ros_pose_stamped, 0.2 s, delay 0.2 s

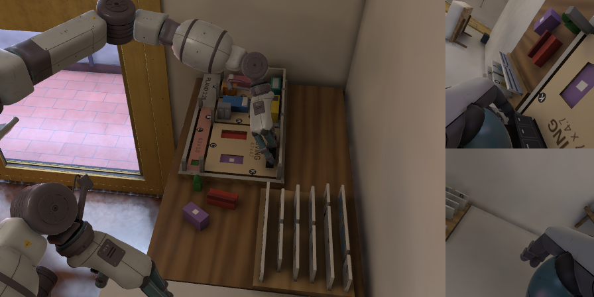R 651 -74 250, 0 -1 -100, 100 -5 0, 119, tips 21 -14 152, 30 130 154, 6 130 155. L 756 601 52, 41 6 -91, -21 98 -3, 63, tips 22 -1 153, 22 -113 155, 9 -56 79. Base. Camera 947 -425 1042, -23 68 -70, 95 33 0
right_pose: {position: {x: 0.6512, y: -0.0743, z: 0.2498}, orientation: {x: 0.725, y: 0.688, z: 0.000, w: 0.004}}
right_gripper: {position: 0.1190}
right_thumb: {thumb_x: 0.0213, thumb_y: -0.0135, thumb_z: 0.1519}
right_index: {index_x: 0.0299, index_y: 0.1296, index_z: 0.1536}
right_middle: {middle_x: 0.0057, middle_y: 0.1303, middle_z: 0.1545}
left_pose: {position: {x: 0.7560, y: 0.6005, z: 0.0523}, orientation: {x: -0.106, y: 0.972, z: 0.007, w: 0.210}}
left_gripper: {position: 0.0631}
left_thumb: {thumb_x: 0.0216, thumb_y: -0.0010, thumb_z: 0.1533}
left_index: {index_x: 0.0217, index_y: -0.1133, index_z: 0.1547}
left_middle: {middle_x: 0.0090, middle_y: -0.0558, middle_z: 0.0787}
base: {forward: 0.0000, left: 0.0000, turn_left: 0.000}

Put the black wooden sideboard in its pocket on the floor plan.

right_pose: {position: {x: 0.6512, y: -0.0742, z: 0.2498}, orientation: {x: 0.725, y: 0.688, z: 0.000, w: 0.004}}
left_pose: {position: {x: 0.7572, y: 0.6026, z: 0.0471}, orientation: {x: -0.106, y: 0.972, z: 0.006, w: 0.211}}
left_gripper: {position: 0.0476}
left_thumb: {thumb_x: 0.0227, thumb_y: -0.0215, thumb_z: 0.1543}
left_index: {index_x: 0.0227, index_y: -0.0938, index_z: 0.1557}
left_middle: {middle_x: 0.0090, middle_y: -0.0550, middle_z: 0.0791}
base: {forward: -0.0001, left: 0.0001, turn_left: 0.000}
